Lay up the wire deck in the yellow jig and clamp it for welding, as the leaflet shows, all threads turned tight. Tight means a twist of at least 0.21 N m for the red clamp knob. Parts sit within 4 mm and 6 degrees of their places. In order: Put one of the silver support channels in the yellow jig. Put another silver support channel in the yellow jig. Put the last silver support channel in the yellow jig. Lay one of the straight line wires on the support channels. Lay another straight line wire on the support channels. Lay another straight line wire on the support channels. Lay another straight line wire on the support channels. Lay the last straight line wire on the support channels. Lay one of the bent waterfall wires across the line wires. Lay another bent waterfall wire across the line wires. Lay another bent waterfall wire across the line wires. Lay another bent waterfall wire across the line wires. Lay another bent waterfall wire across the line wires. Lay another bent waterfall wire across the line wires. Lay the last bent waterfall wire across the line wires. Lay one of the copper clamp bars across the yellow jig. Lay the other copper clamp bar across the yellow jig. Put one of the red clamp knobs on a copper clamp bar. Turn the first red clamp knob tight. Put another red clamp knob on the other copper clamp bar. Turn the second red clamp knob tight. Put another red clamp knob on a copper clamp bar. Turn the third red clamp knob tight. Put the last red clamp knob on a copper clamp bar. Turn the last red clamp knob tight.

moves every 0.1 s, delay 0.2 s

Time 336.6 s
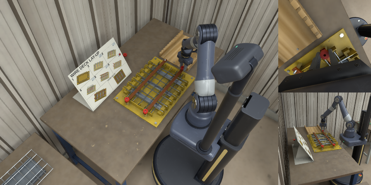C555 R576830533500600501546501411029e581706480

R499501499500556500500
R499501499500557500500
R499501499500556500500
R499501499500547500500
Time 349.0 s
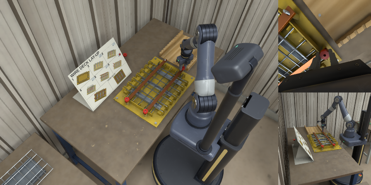C555 R575831533499600501592500539029e581706480

R500500499500558500500
R499500499500558500500
R499500499499558500500
R499500499500558500500
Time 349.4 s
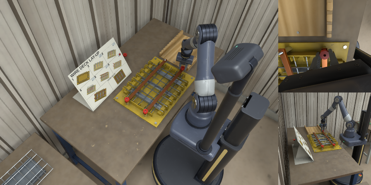C555 R575831533500600501589501453029e581706480

R499500499500558500500
R499500499500558500500
R499500499500557500500
R499500499500558501500
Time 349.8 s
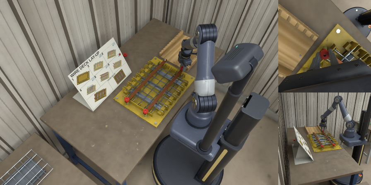C555 R576831533500600501521501402029e580706480

R499500499500557501500
R499500500500556500500
R499500500500549500500
R499500500500539500500
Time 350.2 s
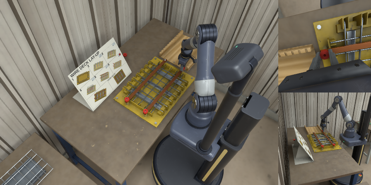C555 R576831533500600501438501421029e580706480

R499500500500527500500
R499500500500516500510
hold
hold
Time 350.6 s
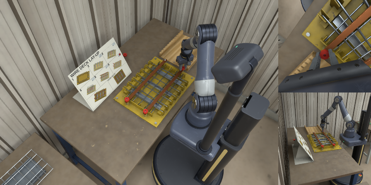C555 R575831533500600501407500463029e580707480

R499500500500500500500
hold
hold
hold
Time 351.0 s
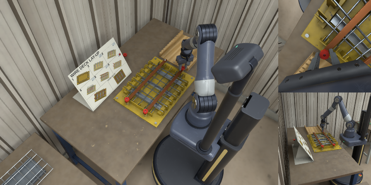C555 R575831533500600501406500466038e580707480

hold
R500499500500476500500
R500499500500451500500
R500499500500444501500
R500500500500442501500
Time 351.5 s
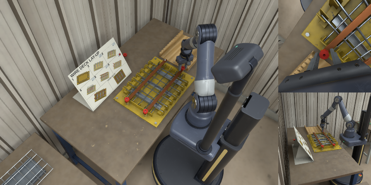C555 R575831533500600500412500452039e580707481

R500500500500442500500
R500500499500442500500
R500499499500443500500
R500499500500443500500
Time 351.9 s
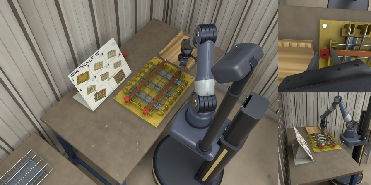C555 R575831533500600501480501402039e580707481

R500500500500444500500
R500500499500443500500
R501500499500443500500
R501499500500442500500
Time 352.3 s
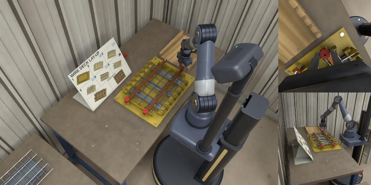C555 R575831533500600501562501421039e580707480

R500499500500442500500
R500500499500443500500
R500500499500443500500
R500500500500442500500
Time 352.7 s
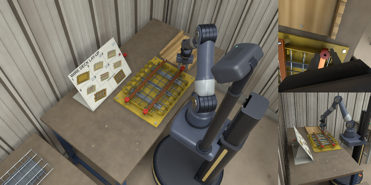C555 R575831533500600501600500497039e580707480

R500499500500443500500
R500499499500444500500
R500500499500444500500
R501500500500443500500
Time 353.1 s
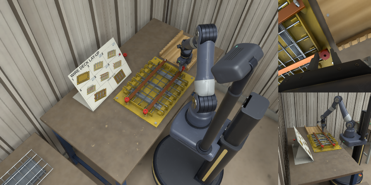C555 R575831533500600501566499575039e580707480

R501500500500447500500
R500499499500454500461
R500499499500472500500
hold
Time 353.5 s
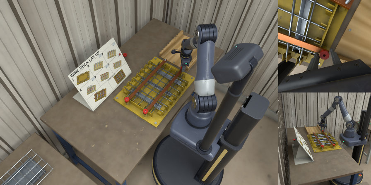C555 R575831533499600501489499599039e580707481

hold
hold
hold
R500500501501519499500
R500500501500539499500
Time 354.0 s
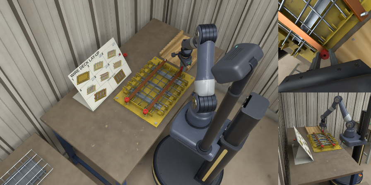C555 R575831533499600500465499594029e580707480

R500500500500551500500
R500500500500556500500
R500500500500558500500
R500500500500559499500
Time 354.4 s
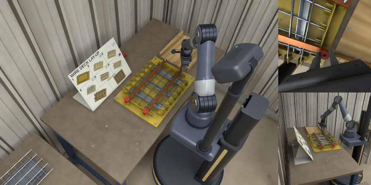C555 R575831533499600501513499599029e580707480

R500500499500560499500
R500500499500558500500
R500500499500558500500
R499500499500559500500
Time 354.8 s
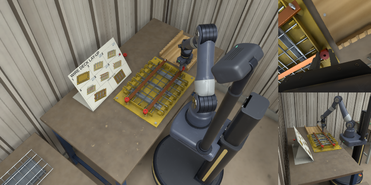C555 R575831533499600501586500552029e580707481

R499500499500558500500
R499500499500558500500
R499500499500559500500
R498500499500559500500
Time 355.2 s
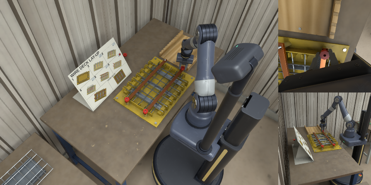C555 R576831533499600501594501467029e581707480

R498500499500558500500
R498500499500559500500
R498500500500558500500
R498500500500558500500
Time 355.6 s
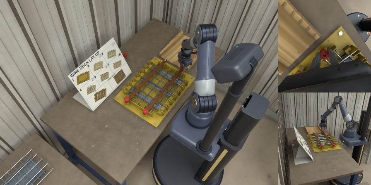C555 R576831533500600501534501406029e580707480

R498500500500558500500
R498500500500558500500
R498500501500549500500
R498500501500539500500
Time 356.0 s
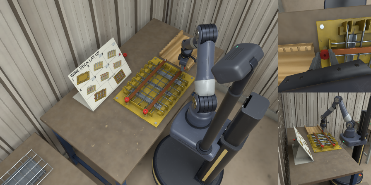C555 R576831533500600501448501415029e580707480

R498500501501527500500
R498500501501516500510
R498500501501507500500
R499500501500502500500
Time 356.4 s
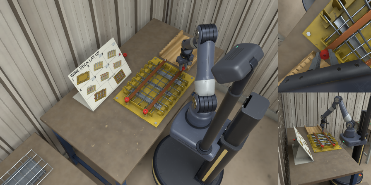C555 R576831532500600500409500459029e580707480

hold
hold
hold
R500499499500475500500
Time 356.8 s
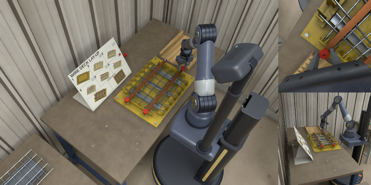C555 R575831533500600500406500466039e580707481

R501499499500451500500
R501499500500443500500
R500500500500443500500
R500500500500442500500
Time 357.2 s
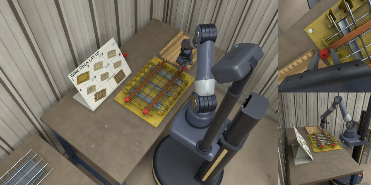C555 R575831533500600500425500434039e580707481

R500500499500442501500
R500499499500443501500
R501499499500442500500
R501500500500442500500
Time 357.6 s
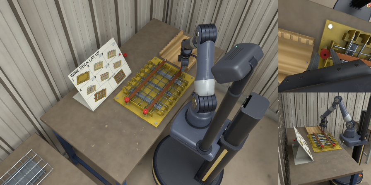C555 R575831533500600501502501400039e580707481

R500500500500443500500
R500500500500443500500
R500499499500442500500
R500499499500442500500
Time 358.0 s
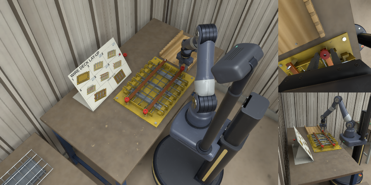C555 R575831533500600501578501438039e580707481

R500500499500442500500
R500500500500442500500
R500500500500442500500
R500499500500442500500
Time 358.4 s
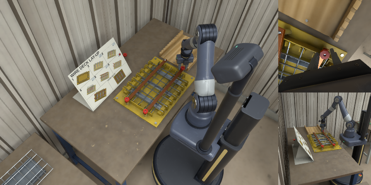C555 R575831533500600501598500521039e580707481

R500499499500442500500
R500500499500443500500
R500500499500443500500
R501500500500446500500
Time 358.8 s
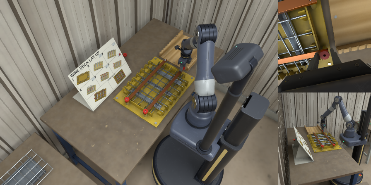C555 R575831533500600501546499589039e580707481

R501499500500454500461
R500499500500472500500
hold
R500500501501499500500
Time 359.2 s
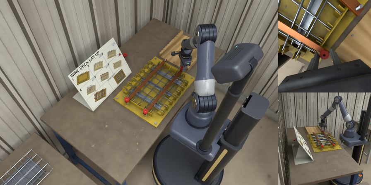C555 R575831533500600501470499595037e580707481

hold
hold
R500500500501518500500
R500500500501538500500
R500500500501549500500
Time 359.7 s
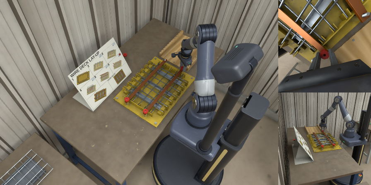C555 R575831533500600500461500592029e580707481

R500500500501553500500
R500500500501554500500
R500500500501554500500
R500500500500555499500
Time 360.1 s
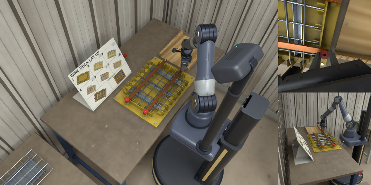C555 R575831533499600500528500596029e581707481

R500500500500555499500
R500500500500555499500
R500500500500555499500
R500500500500556499500
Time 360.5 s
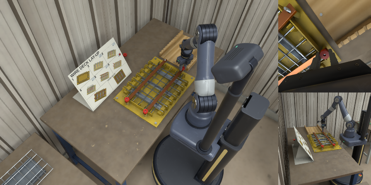C555 R575831533499600501590500544029e581707481

R500500500500555499500
R500500500500555499500
R500500500500555499500
R500500500500554500500
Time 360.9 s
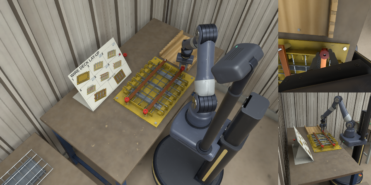C555 R575831533499600501593501462029e581707481

R500500500499554500500
R500500500499555500500
R500500500499554500500
R499500500499548500500
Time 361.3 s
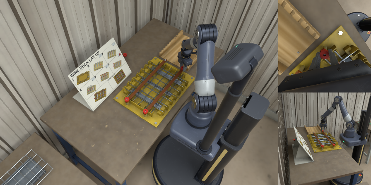C555 R575831533500600501534501406029e581707480

R499500500500541500500
R499500500500533500500
R500500500500526500500
R500500500500520500500
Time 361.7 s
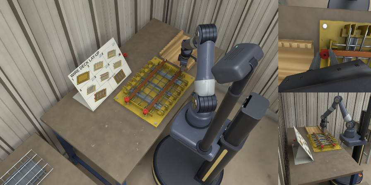C555 R575831533500600501463501407029e580707480

R500500500500514500500
R500500500500508500500
hold
hold
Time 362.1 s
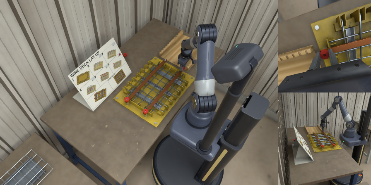C555 R575831533500600501438501422029e580707481

R499500500500502501510
hold
R500500500
R501499500500500500500
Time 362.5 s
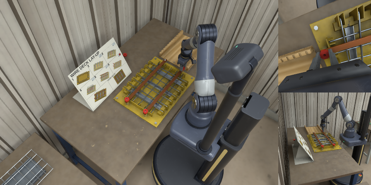C555 R575831533500600501436501424032e580707481

hold
R500494499
R500488499500499500507
R498484500500497500500
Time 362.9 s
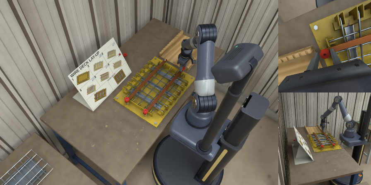C555 R575831533500600501435500424039e580707481

R495482501501493501500
R484483502501484503500
R471487504501475504500
R457493506503466505500
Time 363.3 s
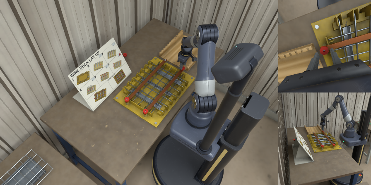C555 R574825533499600502439501420039e581704476

R448498508505459506500
R443500511507453506500
R441500514509450506500
R440500516510448506500
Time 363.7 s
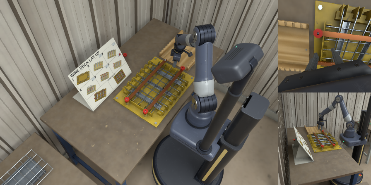C555 R557821536491600504485502401046e575704476

R442500518511449506500
R443500520514448506500
R445500521516449506500
R446499524517449505500
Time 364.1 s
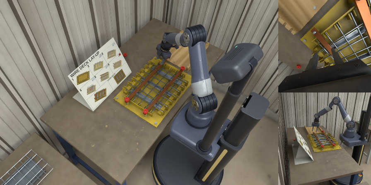C555 R531821544479598507557518420046e565709480

R446499526519450504500
R447500528520451504500
R449500531522452504500
R449500534524452503500
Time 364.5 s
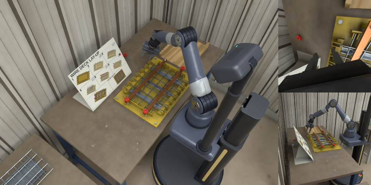C555 R507821555467594511593534490046e556718486

R449500535525454502500
R452503535524458502500
R460506532522464502500
R471513523518471502500
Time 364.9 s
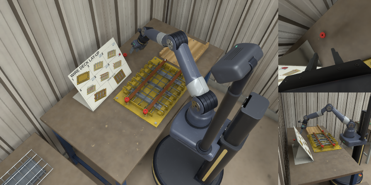C555 R484821569455588514572526564046e547733495

R482519515515479502500
R492520508510487501500
R498516502505493500500
R501509501
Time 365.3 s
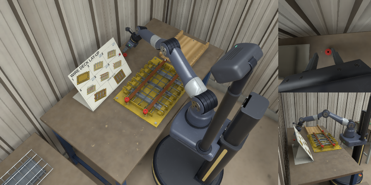C555 R471826580447583516535504594046e542751501

R501503500501500501500
hold
R501499499
hold
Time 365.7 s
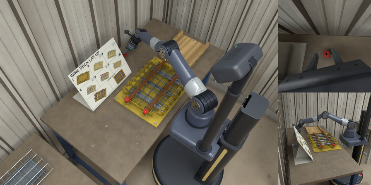C555 R470831581446583517529500596046e541754502

hold
hold
R501498499
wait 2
R501499500
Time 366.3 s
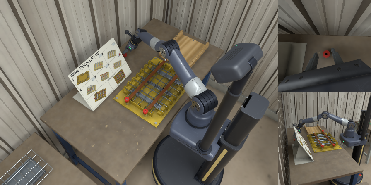C555 R470831581446582517529500596046e541754502

hold
R501503499
R500509499
R500516499
R500521500500499500500
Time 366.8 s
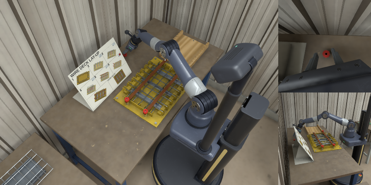C555 R470832581446582517529500596046e542754503

R500520500
R501517499
R501509499501500500460
R501504499500500500460
